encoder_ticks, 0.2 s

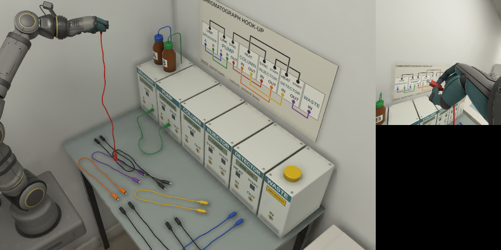R joints -15 -14 13 76 129 -64 -90, 451 93 576, 75 16 -64, 52 -74 43, 2, tips 16 28 90, 15 47 92, 5 38 52. Torso joints 536. Base. Camera 21 -898 1163, 44 59 -68, 79 -61 -1
1873,1886,2201,2915,3518,1324,1020,2,16,28,90,15,47,92,5,38,52,536,0,0,2048

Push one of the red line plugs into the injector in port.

1873,1886,2201,2915,3517,1325,1021,0,16,34,88,16,41,89,5,38,53,536,0,0,2048
